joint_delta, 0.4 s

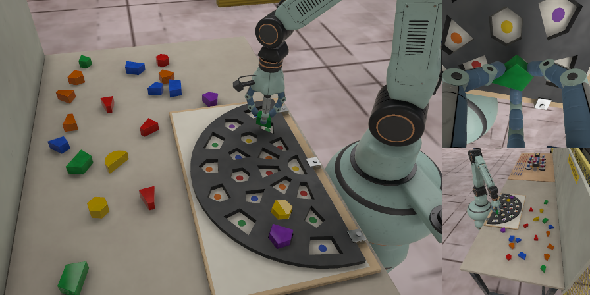R joints 40 0 134 8 43 63, 245 -195 82, 2 3 -100, -32 -95 -3, 32, tips 0 -24 146, 21 12 146, -21 12 146. Torso joints 308. Base. Camera 576 585 742, -19 -70 -69, -97 24 2

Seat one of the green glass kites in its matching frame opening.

R536511515495478543485t500507497i489496496m511495496 B500500500
